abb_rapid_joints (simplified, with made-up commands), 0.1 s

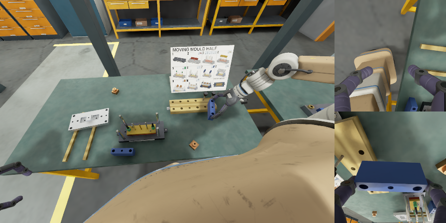R joints 89 91 -110 116 -47 5 -32, 306 -405 131, 26 37 -89, -82 57 0, 103, tips 0 -59 146, 0 60 147. L joints 111 70 -119 122 -78 1 -50, 289 416 172, 0 0 -100, 98 -18 0, 58, tips 0 38 145, 0 -37 146. Torso joints 614. Base. Head -24 56. Camera 80 -31 631, 51 -23 -83, -41 -91 0
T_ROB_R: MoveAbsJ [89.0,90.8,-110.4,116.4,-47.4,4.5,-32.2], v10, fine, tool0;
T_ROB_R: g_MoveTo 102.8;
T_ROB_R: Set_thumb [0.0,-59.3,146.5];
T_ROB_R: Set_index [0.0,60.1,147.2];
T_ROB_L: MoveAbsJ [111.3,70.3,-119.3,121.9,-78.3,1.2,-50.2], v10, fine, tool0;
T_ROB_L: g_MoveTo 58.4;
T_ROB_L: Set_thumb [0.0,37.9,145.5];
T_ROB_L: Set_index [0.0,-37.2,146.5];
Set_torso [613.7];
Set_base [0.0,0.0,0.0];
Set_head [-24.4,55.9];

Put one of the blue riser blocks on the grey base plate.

T_ROB_R: MoveAbsJ [89.5,85.1,-107.5,122.6,-49.2,1.0,-23.8], v400, fine, tool0;
T_ROB_R: g_MoveTo 87.8;
T_ROB_R: Set_thumb [0.0,-19.1,142.7];
T_ROB_R: Set_index [0.0,0.1,136.3];
T_ROB_L: MoveAbsJ [111.3,70.4,-119.4,121.9,-78.3,1.2,-50.3], v10, fine, tool0;
T_ROB_L: Set_thumb [0.0,37.7,145.5];
T_ROB_L: Set_index [0.0,-37.1,146.6];
Set_base [-0.1,0.0,0.0];
